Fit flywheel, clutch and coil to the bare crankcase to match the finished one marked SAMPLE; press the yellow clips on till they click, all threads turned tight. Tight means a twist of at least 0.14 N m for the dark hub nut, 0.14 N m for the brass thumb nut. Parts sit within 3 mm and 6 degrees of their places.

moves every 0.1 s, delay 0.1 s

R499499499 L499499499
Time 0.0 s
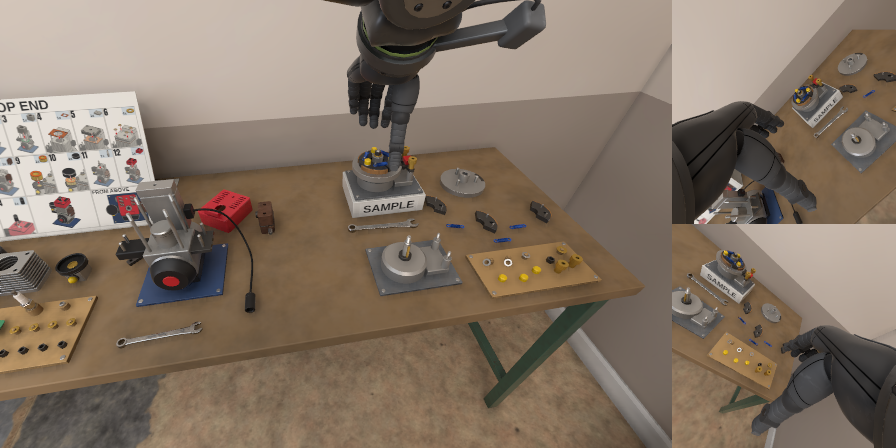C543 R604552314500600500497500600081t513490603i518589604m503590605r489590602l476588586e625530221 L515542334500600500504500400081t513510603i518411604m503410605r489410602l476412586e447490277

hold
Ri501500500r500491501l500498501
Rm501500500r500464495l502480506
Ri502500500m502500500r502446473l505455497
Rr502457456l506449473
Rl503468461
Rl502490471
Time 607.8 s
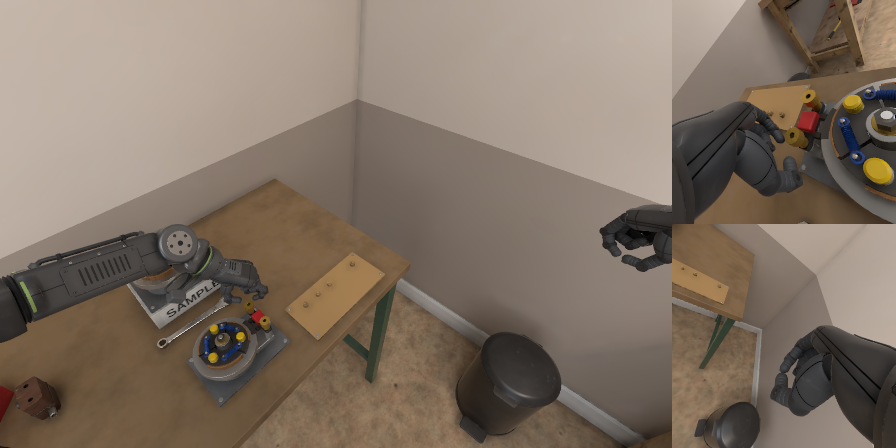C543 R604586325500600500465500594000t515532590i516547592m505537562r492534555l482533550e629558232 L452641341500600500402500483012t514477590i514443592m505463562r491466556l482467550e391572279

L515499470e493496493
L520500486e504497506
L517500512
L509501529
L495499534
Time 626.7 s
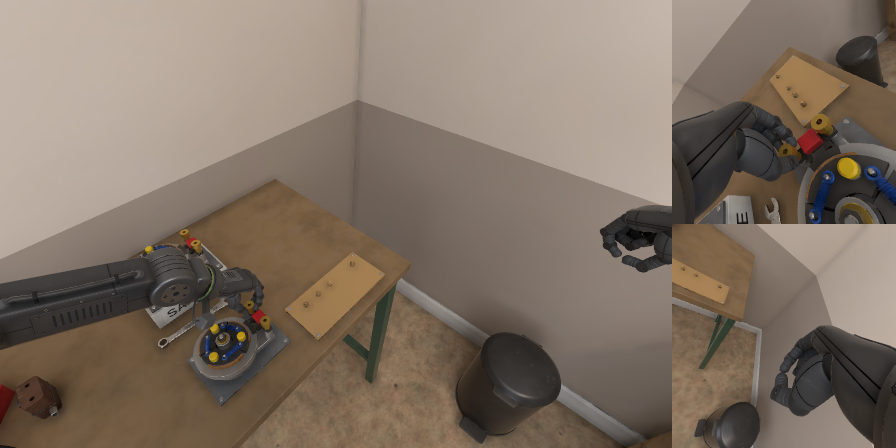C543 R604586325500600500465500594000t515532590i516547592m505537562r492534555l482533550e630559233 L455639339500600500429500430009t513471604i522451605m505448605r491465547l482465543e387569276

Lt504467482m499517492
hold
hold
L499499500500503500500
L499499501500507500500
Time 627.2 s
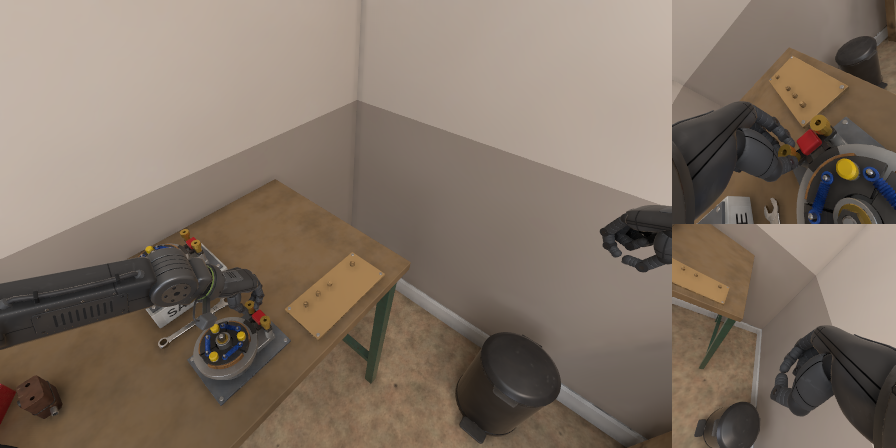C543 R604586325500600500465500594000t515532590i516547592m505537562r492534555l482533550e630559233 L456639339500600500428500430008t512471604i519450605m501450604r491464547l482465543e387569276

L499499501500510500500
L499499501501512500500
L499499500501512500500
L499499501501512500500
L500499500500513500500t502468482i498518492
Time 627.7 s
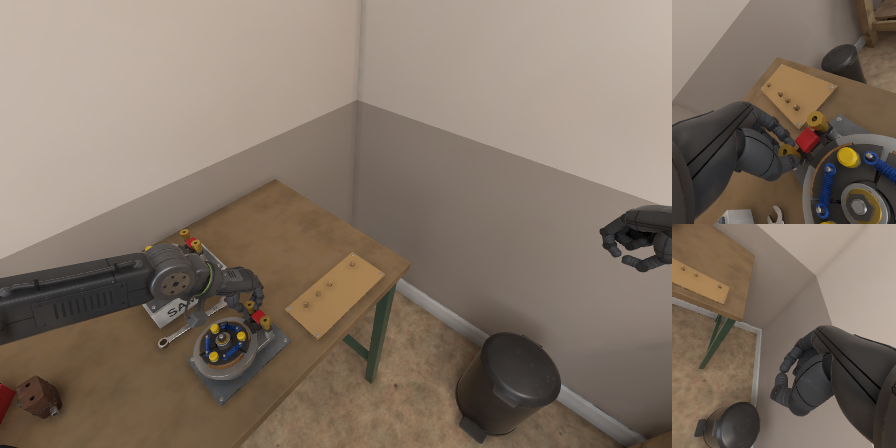C543 R604586325500600500465500594000t515532590i516547592m505537562r492534555l482533550e630559233 L455639339500600500418500443008t514471604i519450605m501451604r491464547l482465543e387568277

L500499500500513500500
L500499500500513500500
L500498501500513500500t500469483i495513494m504515492
L501498501500513500500t503469483i494510495m504513492
L501498501500513500500
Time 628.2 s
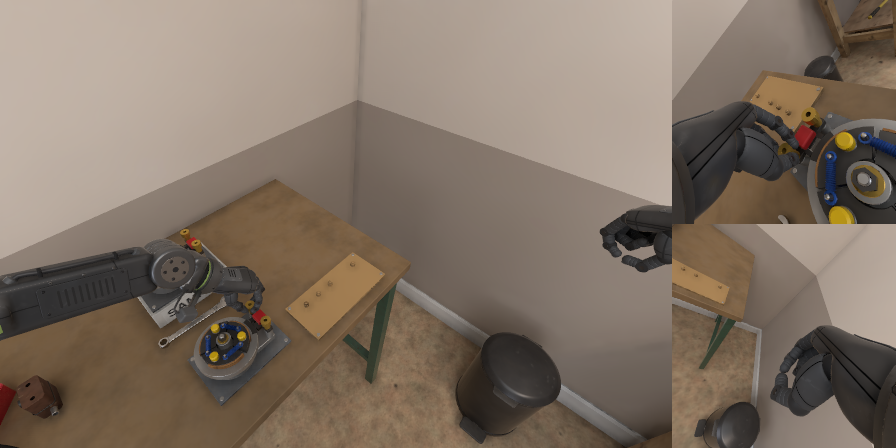C543 R604586325500600500465500594000t515532590i516547592m505537562r492534555l482533550e630559233 L455639339499600500410500457003t515469603i523454604m500451604r491464547l482465543e389568278

L501499501500513499500
L501499501500513499500
L502499500501510499500
L502499500501506500500
hold
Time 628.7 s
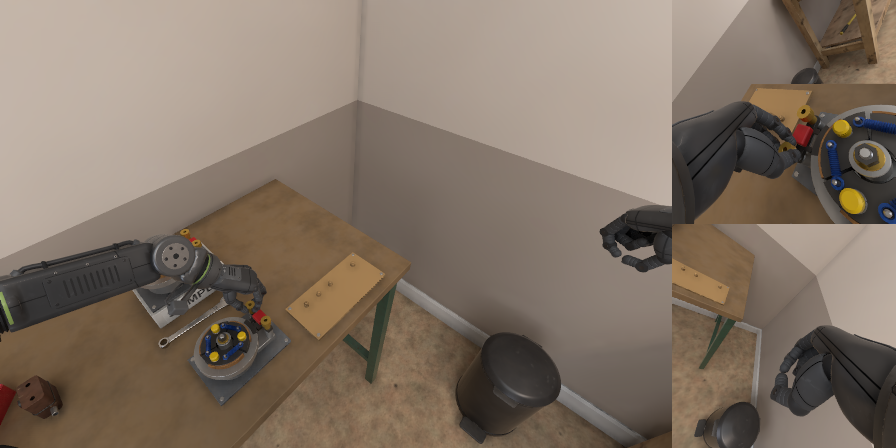C543 R604586325500600500465500594000t515532590i516547592m505537562r492534555l482533550e630559233 L455639339500600500404500474005t519467603i521449605m502450604r492464547l482465543e390570279

hold
hold
L503499500500504500500
L503499500500508500500
L503499500500511500500
L503499500500512500500
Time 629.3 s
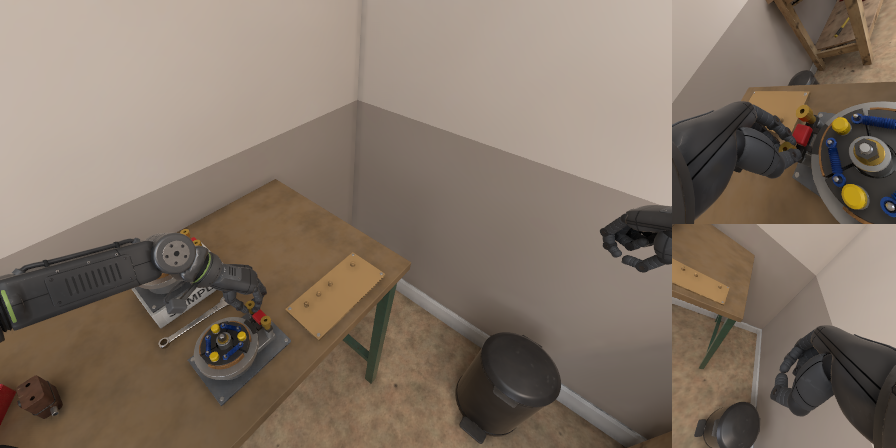C543 R604586325501600500465500594000t515532590i516547592m505537562r492534555l482533550e630559233 L455639339500600500402500479005t520467603i521449605m502450604r491464547l482465543e391571280

L503499499500513500500t498472484i496517493e507500508
L503499499500512500500
L503498498500509500500
Lt495472484m502511494
hold
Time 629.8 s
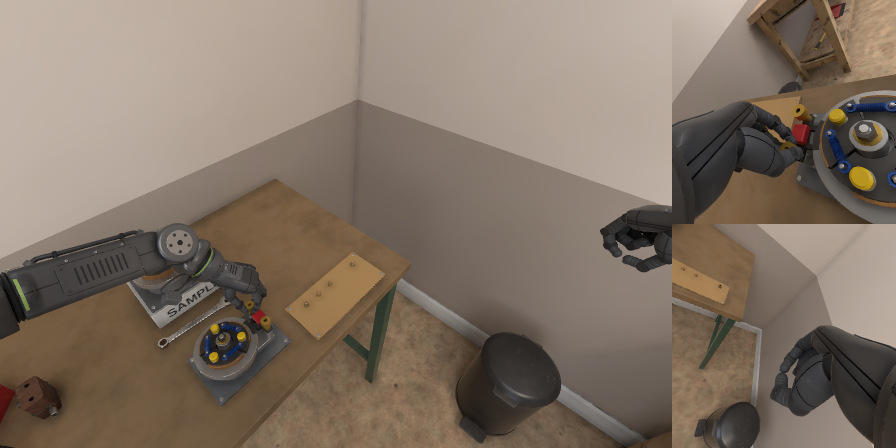C543 R604586325501600500465500594000t515532590i516547592m505537562r492534555l482533550e630559232 L455639339500600500400500494003t523466603i522449605m502453603r492464547l482465543e393571282

hold
hold
L503499497500504500500
L503499497500508500500
L503499497500511500500t493473484i495518492
L503499497500512500500
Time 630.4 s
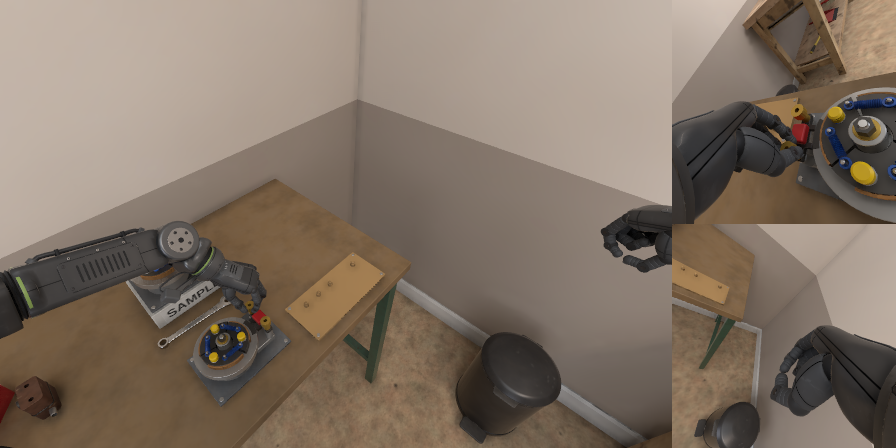C543 R604585325501600500465500594000t515532590i516547592m505537562r492534555l482533550e630559232 L455639339500600500400500499003t523466603i522448605m503453604r491464547l482465543e394571282

L502499497500512500500
L502498497500511500500m501508495
L502498496500508500500
hold
Lt490474484
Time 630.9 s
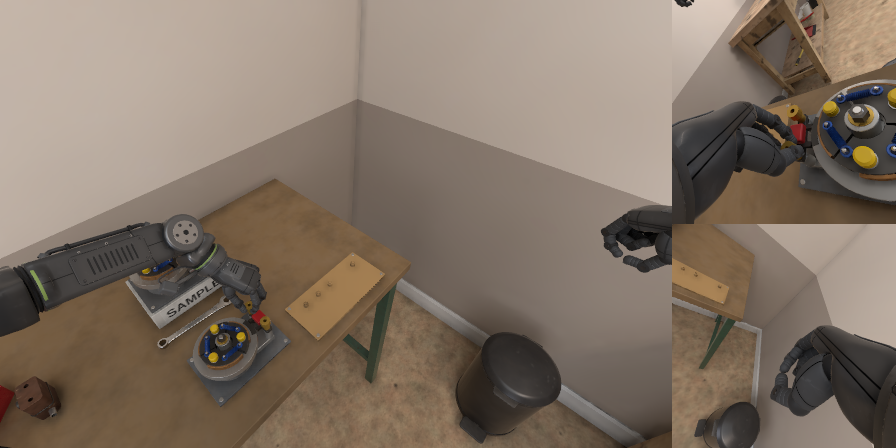C543 R604586324500600500465500594000t515532590i516547592m505537562r492534555l482533550e630559232 L455639339501600500401501514001t524465602i523449605m503455603r492464547l482465543e396572284

hold
hold
L500499498500500500500
Lt489474485
hold
L501499498
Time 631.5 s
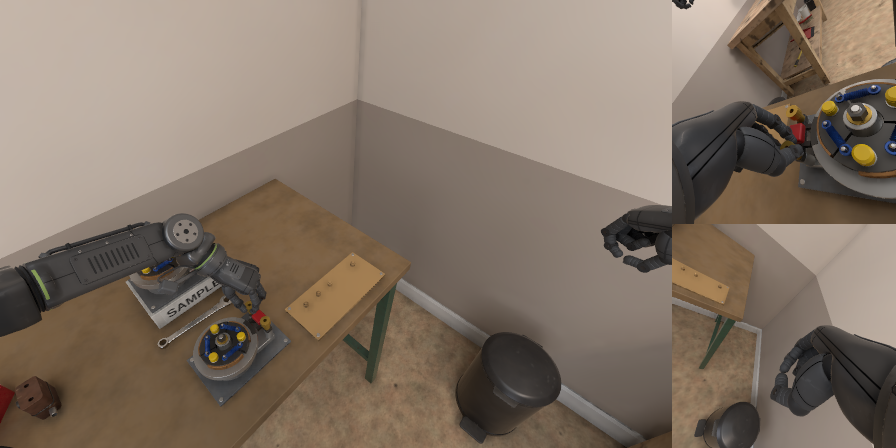C543 R604586325500600500465500594000t515532590i516547592m505537562r492534555l482533550e630559232 L455639339501600500401501514001t524465602i523448605m502455603r491464547l482465543e396573285

L500499499500500500500
Lt488475485i494519492
hold
Lt488475485i495518493m502508495
L500500499500500500500
hold
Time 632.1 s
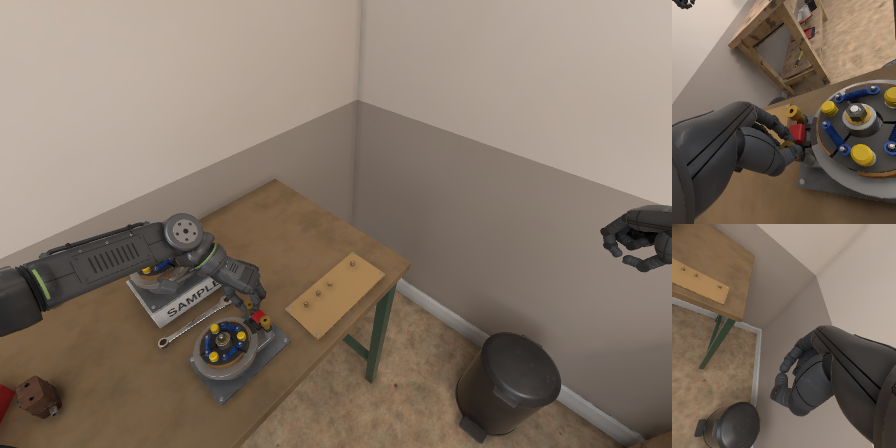C543 R604586325500600500465500594000t515532590i516547592m505537562r492534555l482533550e630559233 L455639340501600499401502514002t524465602i521446605m503454604r492464547l482465543e396573285

Lt487475485
hold
Lt489480489i497516494m501507495
Lt495492497i499506498m501503498
Lt500501500i500499500m500499500
Li499498500
Lt499502500i499498500m500498500
Lt498502500i499498500m500497500
Lt497506500i499495500m500494500r500500501l500500501
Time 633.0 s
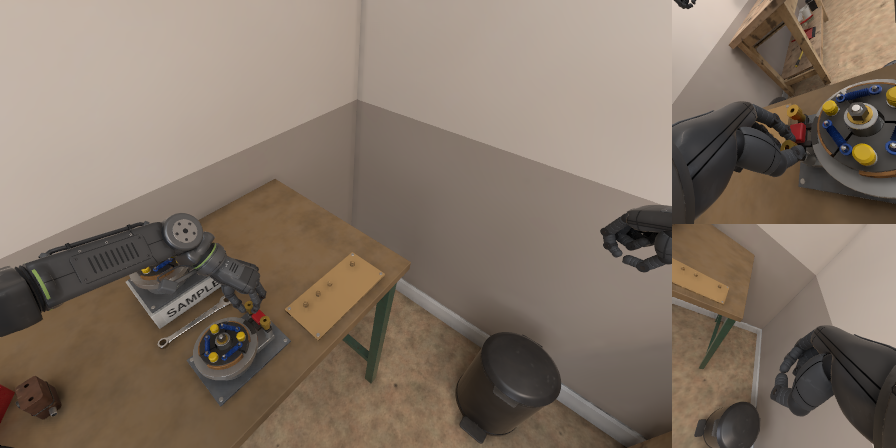C543 R604586325500600500465500594000t515532590i516547592m505537562r492534555l482533550e630559233 L454639340501600499401502514006t525467602i522444605m502453604r492464547l482465543e396573285

Lt492514502i500490500m501487501r500501503l500500502
Lt490517502i499490500m503486501r500503504l500501502
Lt491511502i498492500m503491501r500501505l501502505
Lt495503501i497496500m502498501
Lr500501503l500500503
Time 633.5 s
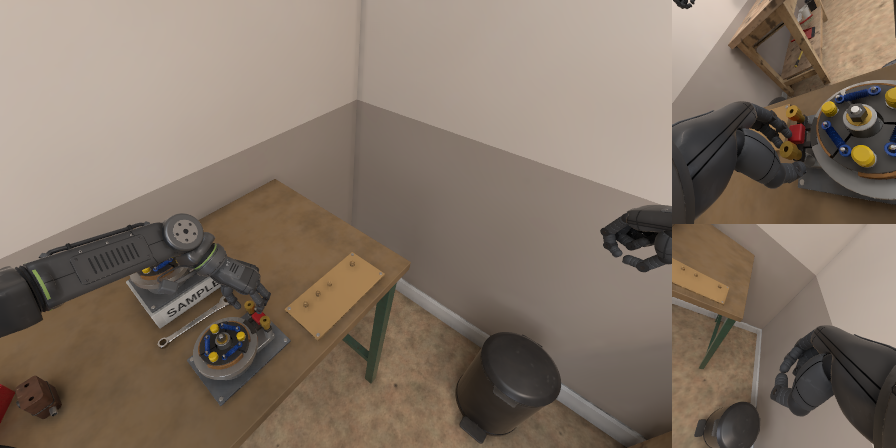C543 R604586325500600500465500594000t515532590i516547592m505537562r492534555l482533550e630559233 L455639340501600499401501514035t515484604i520433605m505438605r492466552l482467547e396573285

Lt499498500i499500500r500500502l500500502
Lt499499500i500501500r500500502
L500499499i500502500
L501495498501500501500r500500501
L502491497501499501500i500503500
L502490497501493501500i501503500
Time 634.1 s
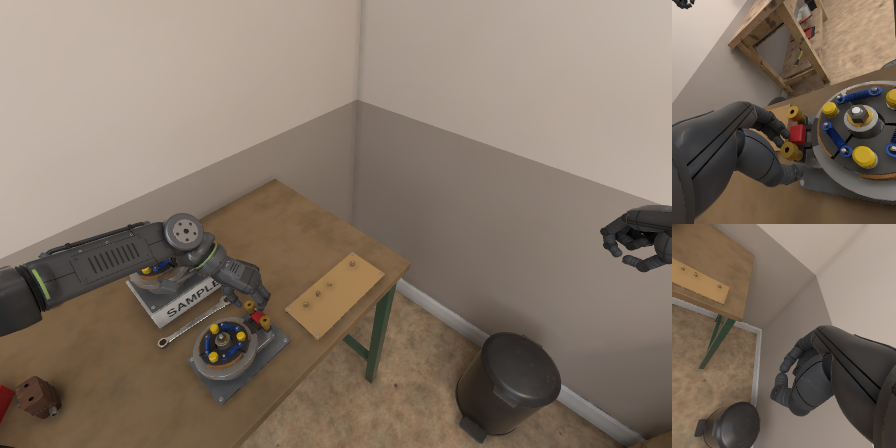C543 R604586325500600500465500594000t515532590i516547592m505537562r492534555l482533550e630559233 L455638339501600500401501514032t513482605i519434605m505439606r492466555l482467550e396573285

L501492498501485501500i501504500
L500495498500479500500i501504500
L500496499500476500500
L500496499500476499500
L500496499500476499500
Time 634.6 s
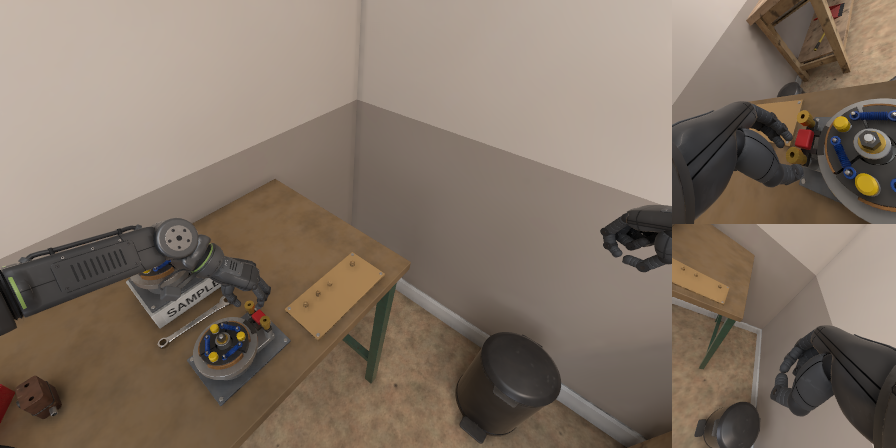C543 R604586325500600500465500594000t515532590i516547592m505537562r492534555l482533550e630559233 L455636339499600500401499490030t513482605i520439605m505439606r492466555l482467550e392570282

L500496498500476500500e490491491
L499496498500475500500e491488493
L500496498501475500500
L499496499501475499500
L500496499500476499500
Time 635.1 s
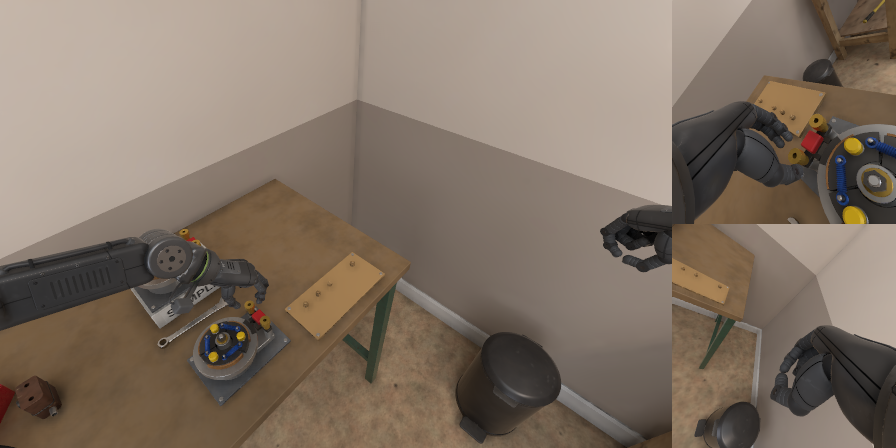C543 R604586325500600500465500594000t515532590i516547592m505537562r492534555l482533550e630559233 L455634339499600500411499455030t513482605i520440605m505439606r492466555l482467550e388566278

L500496499500476499500
L500496498500476500500
L500496499500476500500
L500497499500482500500
hold
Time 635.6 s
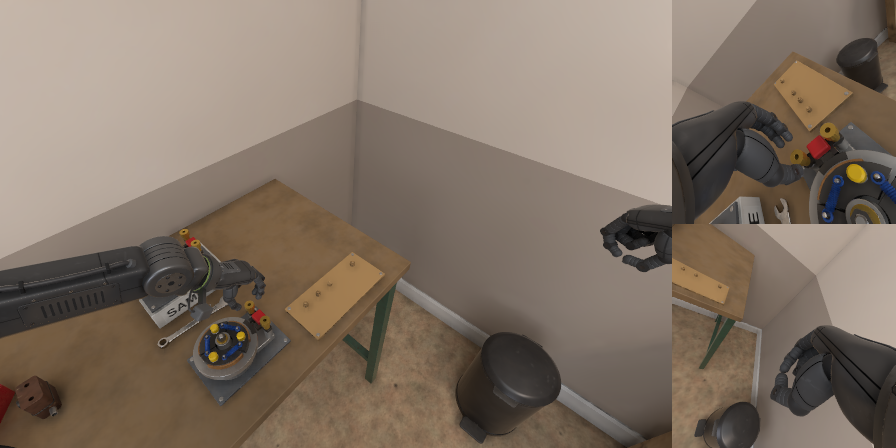C543 R604586325500600500465500594000t515532590i516547592m505537562r492534555l482533550e630559233 L455633339500600500431500428030t513482605i520440605m505439606r492466555l482467550e386565276

L499499499
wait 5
L499500498
hold
hold
hold
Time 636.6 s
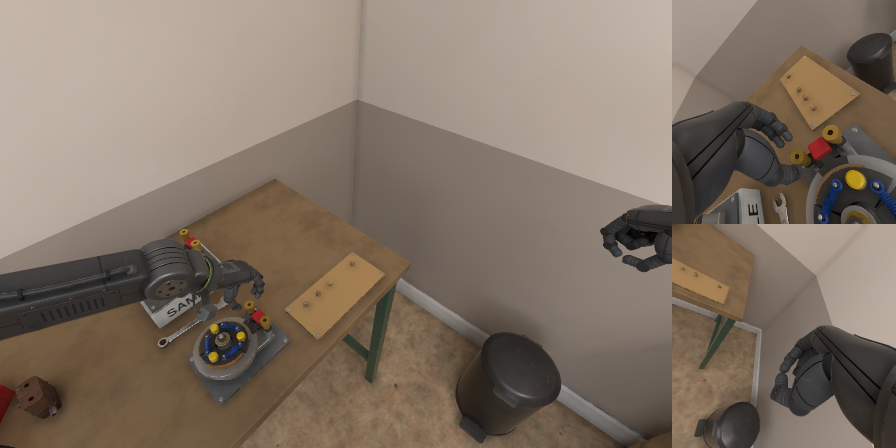C543 R604586325500600500465500594000t515532590i516547592m505537562r492534555l482533550e630559233 L455633339500600500435500424030t513482605i520440605m505439606r492466555l482467550e386566275

L500501499500493500500t500499500i500501500m500501500
L500502499500485500500
L500503499500480500500
L499504499500478500500
L499504499501477500500
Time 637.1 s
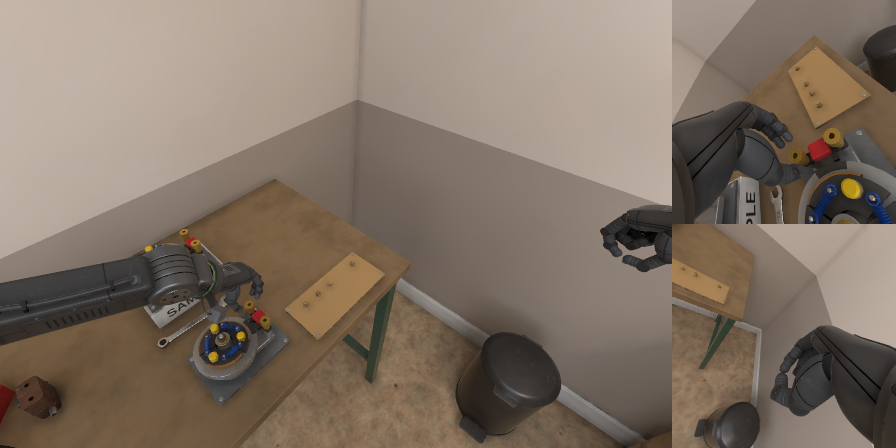C543 R604586325500600500465500594000t515532590i516547592m505537562r492534555l482533550e630559233 L455634339500600499451499413028t513481605i520441605m505440606r492466555l482467550e386568275

L499504499501477500500
L500503499501477500500
L500503499501477500500e508510506
L500504499500477500500
L499505499500479500500
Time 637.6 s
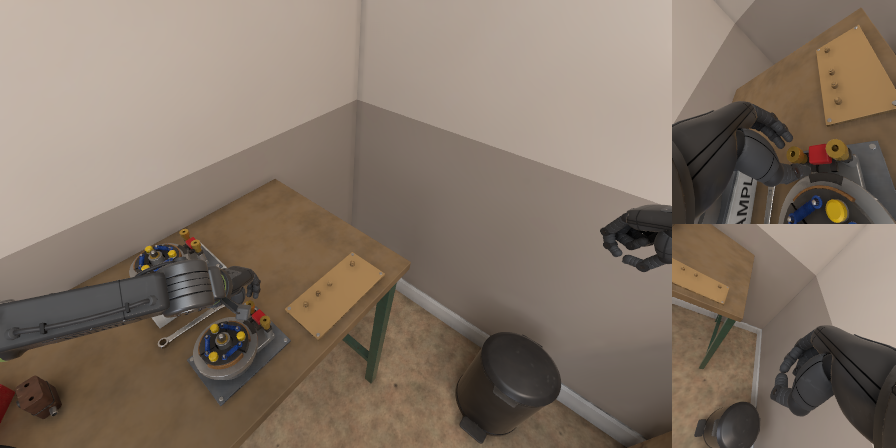C543 R604586325500600500465500594000t515532590i516547592m505537562r492534555l482533550e630559233 L455635339500600500479500402028t513481605i520441605m505440606r492466555l482467550e388573276

L500507499500485500500
L499509499
hold
L499504499
hold
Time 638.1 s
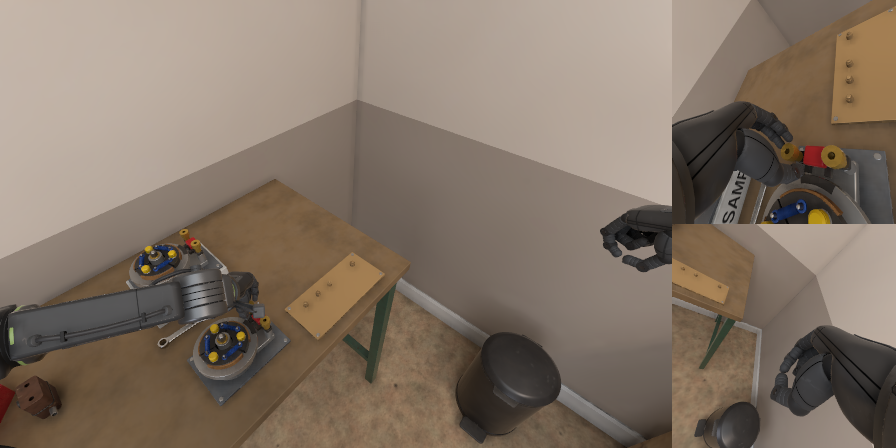C543 R604586325500600500465500594000t515532590i516547592m505537562r492534555l482533550e630559233 L455639339500600500496500400028t513481605i520441605m505440606r492466555l482467550e390576277

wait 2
Lt500497500i500502500m500503500
L499499500t500494500i500504500m500506500
Li500504500
Lt500495500i500504500m500506500
L500500500t500495500i500504500m500506500
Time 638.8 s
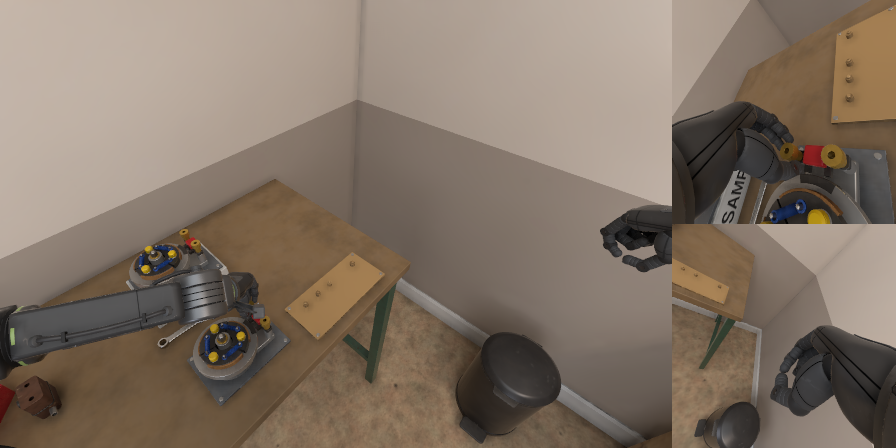C543 R604586325500600500465500594000t515532590i516547592m505537562r492534555l482533550e630559233 L455639339500600500496500400018t513476605i520444605m505445606r492466555l482467550e390576277

Lt500495500i500505500m500506500
Lt500499499i500505500m500500499
Lt501491497i499503499m500505497
Lt502477491i498508496m500511494r500500498l500500498
Lt503473489i498511496m499514494l501500498
Li498511496r500500497
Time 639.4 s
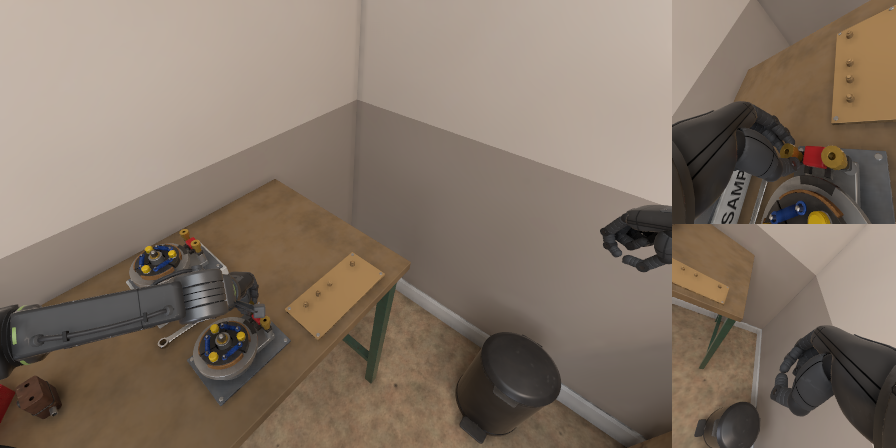C543 R604586325500600500465500594000t515532590i516547592m505537562r492534555l482533550e630559233 L455639339500600500496500400011t513472604i520448605m505449605r492466554l482467548e391576278

Ll501500498
Lr500500498
Lm501512494r500500498l500500498
hold
Lr500500498l500500498
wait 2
Lr500499498l500499499
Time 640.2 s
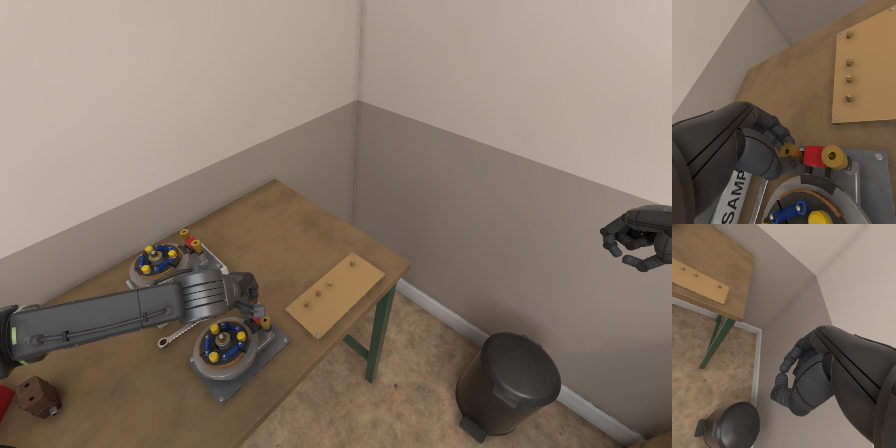C543 R604586325500600500465500594000t515532590i516547592m505537562r492534555l482533550e630559233 L455639339500600500496500400011t513472605i520448605m506450605r492467549l482467545e391576278

hold
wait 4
L500499499500505500500
L500499499500509500500
L500499499500513500500t502475489r499499499l500499499
L500499499500514500500m499512495
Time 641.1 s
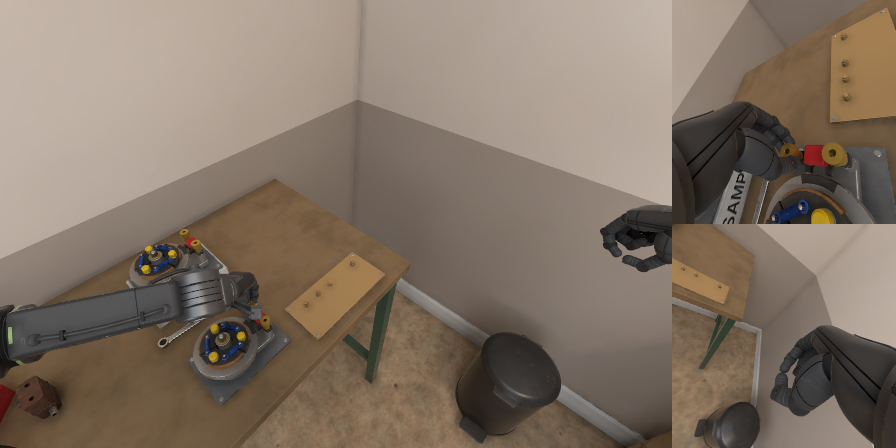C543 R604586325500600500465500594000t515532590i516547592m505537562r492534555l482533550e630559233 L455639339500600500490500401011t514472605i520448605m506450605r492466548l482466544e390576277

L500499499500515500500
L500499499501514500500t501473487i498512495m499512494r500499499
L500499499501510500500t501470485i498514494m499513493
Lt500468483i498516493m499515492r500499500
Lt500467482i498517493
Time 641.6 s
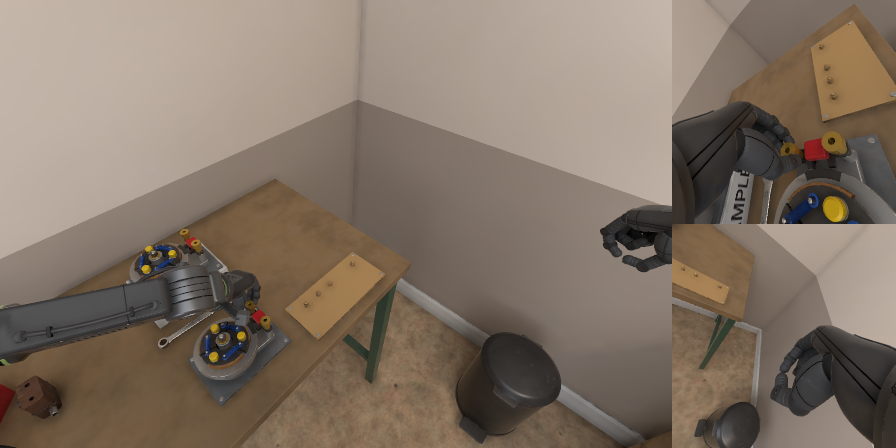C543 R604586325500600500465500594000t515532590i516547592m505537562r492534555l482533550e630559233 L455639339499600500471500404010t516471604i520447605m505451605r491464547l482465543e388574276

Lt499467482
hold
hold
L501499499500505500500e500495502
L501499499500510500500e499492502
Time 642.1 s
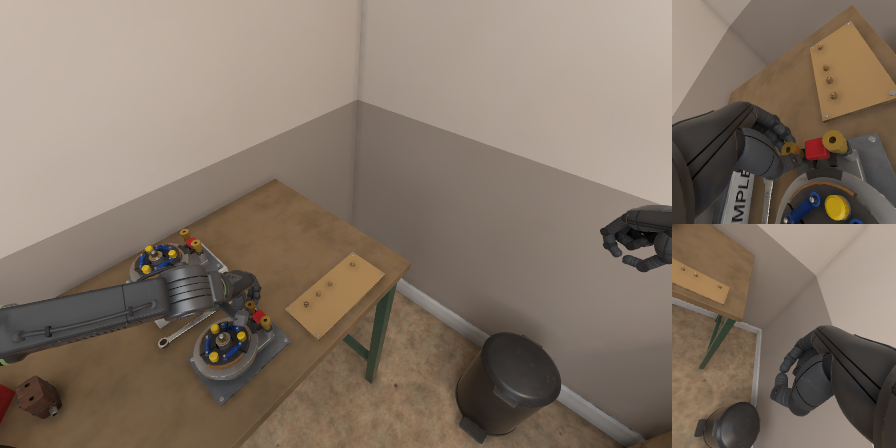C543 R604586325500600500465500594000t515532590i516547592m505537562r492534555l482533550e630559233 L455639339499600500470500405010t517472604i521448605m507451605r491464547l482465543e388573275

L501499499500513500500
L501499499500514499500
L501499499500514499500
L501499499500514500500t497467482
L502499498500510500500
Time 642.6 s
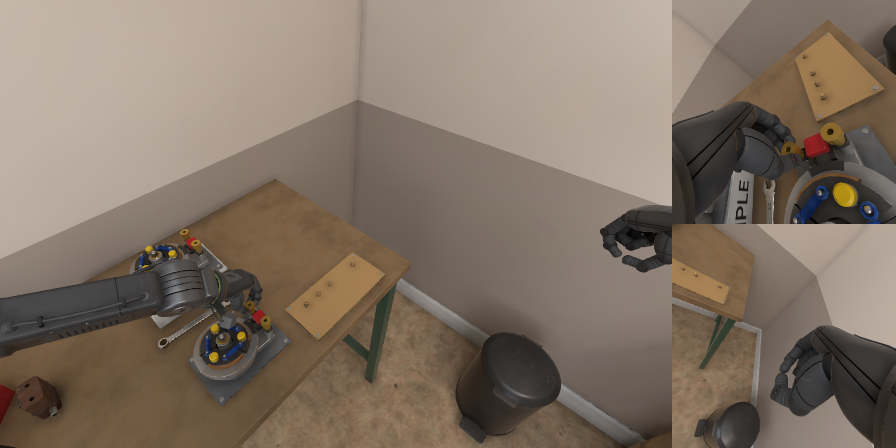C543 R604586325500600500465500594000t515532590i516547592m505537562r492534555l482533550e630559233 L455639339500600500454500411010t517472604i521448605m507451605r491464547l482465543e387571275

L502499498500506500500
hold
hold
hold
L502499498500505500500
L502499498500510500500t495467482i496516494m498514493
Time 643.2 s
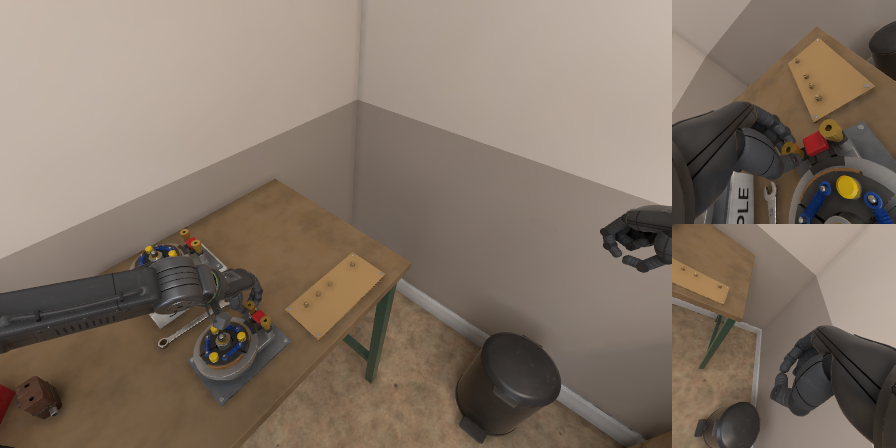C543 R604586325500600500465500594000t515532590i516547592m505537562r492534555l482533550e630559233 L455639339500600500448500414010t517472604i521448605m507451605r491464547l482465543e387569275

L501499498500514500500
L501499498500515500500
L502499498500515500500
L502499498500514500500
L502499497500510500500
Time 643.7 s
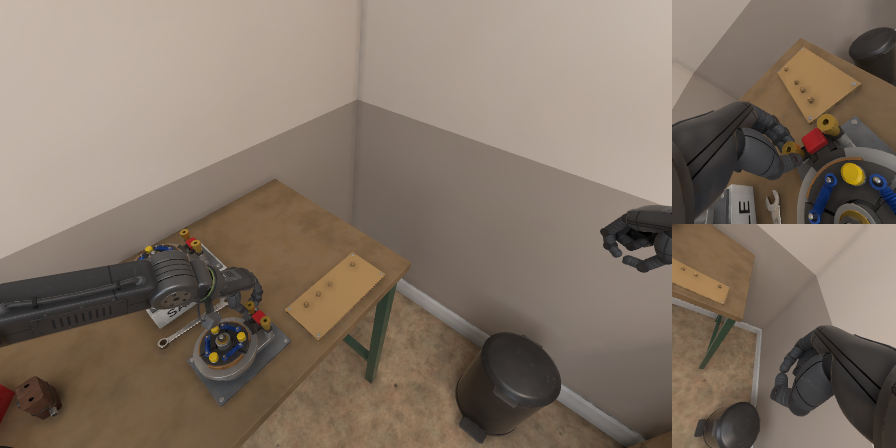C543 R604586325500600500465500594000t515532590i516547592m505537562r492534555l482533550e630559232 L455639339499600501435500424010t518472604i520447605m508451605r491464547l482465543e387567276

L502499497t493467481i498517493m497513494
hold
hold
Lt492468482
hold
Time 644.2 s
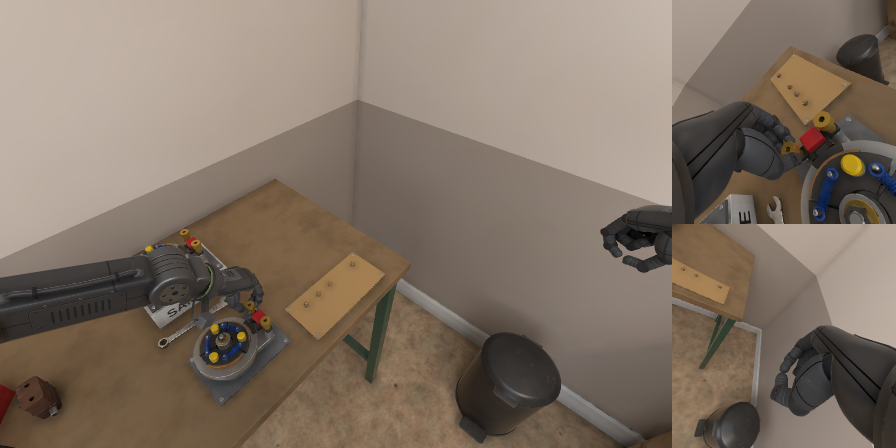C543 R604586325500600500465500594000t515532590i516547592m505537562r492534555l482533550e630559233 L455639339500600501429500430009t517471604i520447605m505451605r491464547l482465543e387566277

L501499499500503500500
L501499499500508500500
L501499499499512500500t491468482
L501499498499514500500
L501499498500515500500
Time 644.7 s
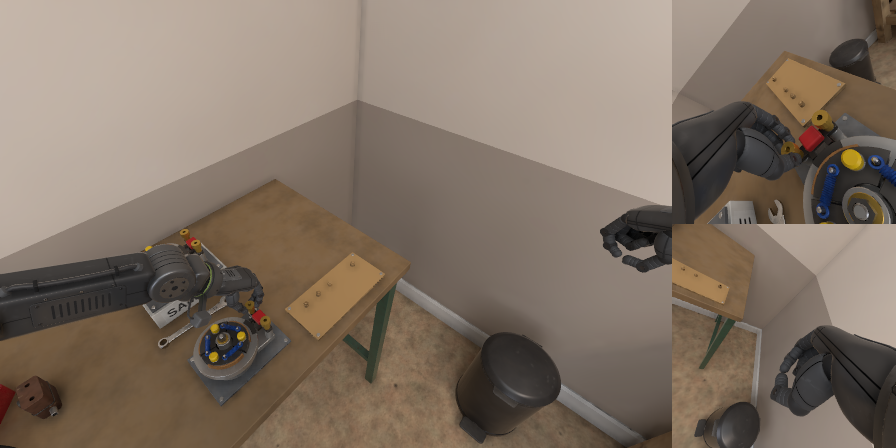C543 R604586325500600500465500594000t515532590i516547592m505537562r492534555l482533550e630559233 L455639339500600500422500437009t517471604i520447605m505451605r491464547l482465543e388565278

L501499498500515500500
L501499498500513500500
hold
hold
hold
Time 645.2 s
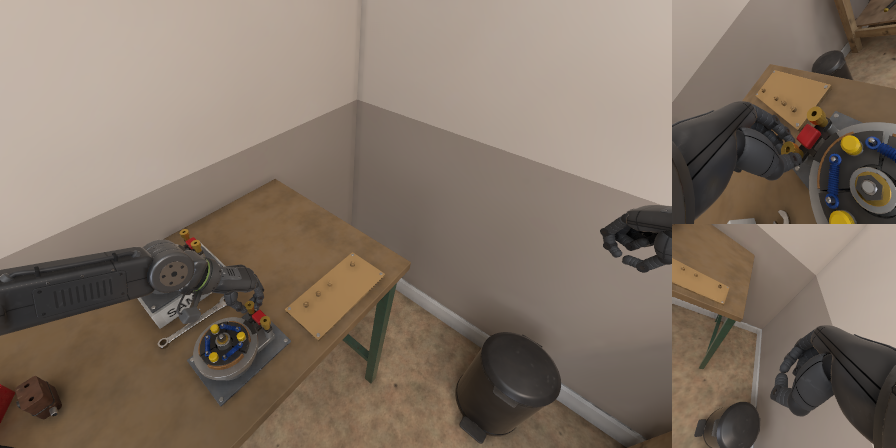C543 R604586325500600500465500594000t515532590i516547592m505537562r492534555l482533550e630559233 L455639339500600501414500449009t517471604i520447605m505452605r491464547l482465543e388565278

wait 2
Lt494483493i499509497m500506497
Lt499500500i500501500m500501500
Lt500501500i500499500m500499500
Lt499501500i500498500m500498500
L501499497500501500500t498501500i500498500m500497500
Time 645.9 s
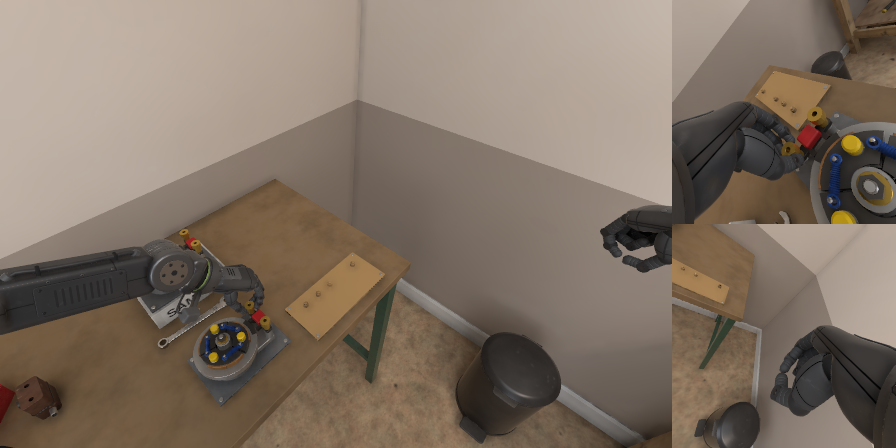C543 R604586325500600500465500594000t515532590i516547592m505537562r492534555l482533550e630559232 L455639339500600501414500450012t519473604i521445605m504451605r491464547l482465543e388565278

Lt498502500i500497500m500497500
Lt496509500i500492500m501490500r500502502l500500502
Lt496509500i499494500m501489499r500503503l500501503
L499500500t496506500i499497500m501492500r500501505l500502505
Li499501500m500498500r500500503
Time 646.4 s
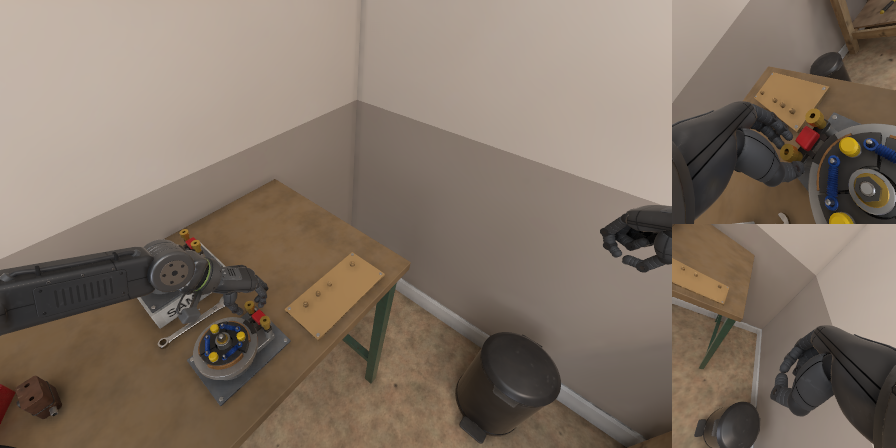C543 R604586325500600500465500594000t515532590i516547592m505537562r492534555l482533550e630559233 L455639339500600501413500450030t515481604i520438605m505439605r491466549l482466545e388566279

Lm500501500r500500502l500500502
Li500501500r500500502l501500501
Ll501500501
Lr500500502
Lr500500502l500500501
Ll500500501
Ll500500501
hold
L500499499
L500494499e499495500
